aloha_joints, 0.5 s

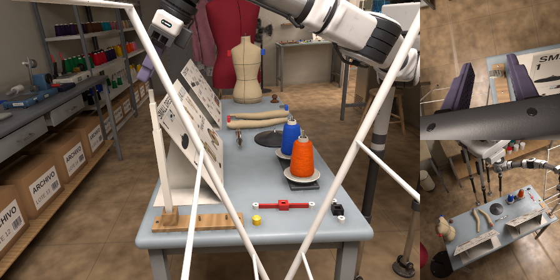R joints -38 107 70 51 88 82 0, 967 94 374, 54 -17 -83, -28 -96 2, 42. Torso joints 602. Base. Camera 1000 708 467, -22 -90 -38, -96 27 -8
[-0.671, 1.867, 1.216, 0.890, 1.536, 1.431, -0.004, 0.38, 0.602, 0.000, 0.000, 0.000]

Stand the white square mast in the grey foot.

[-0.677, 1.852, 1.221, 0.906, 1.544, 1.411, 0.005, 0.38, 0.602, 0.000, 0.000, 0.000]
